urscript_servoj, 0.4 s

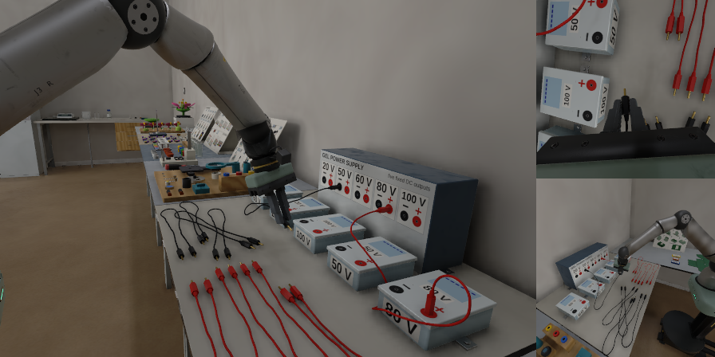R joints 3 48 24 82 -47 54 -50, 677 66 93, 20 -28 -94, -98 -6 -20, 13. Torso joints 501. Base. Camera 236 -508 375, 55 80 -25, 83 -56 3
servoj([0.0534, 0.8316, 0.4209, 1.4353, -0.8138, 0.9413, -0.8779])
rq_move(226)
set_torso([0.501])
set_base([0.000, 0.000, 0.0000])

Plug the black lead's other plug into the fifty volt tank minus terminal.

servoj([0.2731, 0.7946, 0.5377, 1.4696, -0.6189, 0.8097, -0.9424])
rq_move(255)
set_base([0.000, 0.000, -0.0001])
